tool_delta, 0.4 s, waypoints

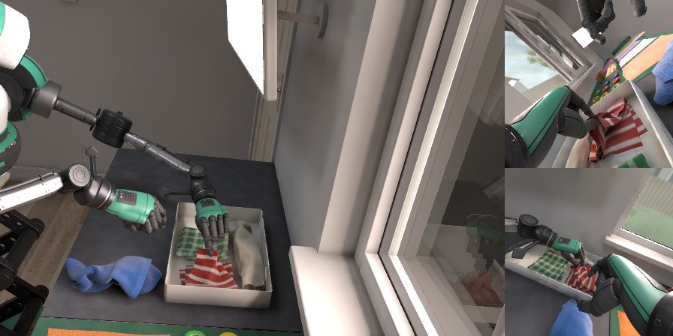R -158 641 946, 20 92 35, 97 -23 5, 32, tips 15 15 124, 15 79 126, 6 43 74, -9 41 66, -21 39 59. L -8 730 997, 28 80 -54, -15 59 80, 0, tips 16 -38 124, 17 -53 125, 6 -45 62, -10 -43 56, -22 -42 51. Base. Camera 808, 6 44 90, 99 -13 0

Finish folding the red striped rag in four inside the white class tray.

R500500500500500500501t500500500i500500500m500500500r500500500l500500500 L510498501500504501500t502485494i502514493m500500500r500500500l501501501 B500500500
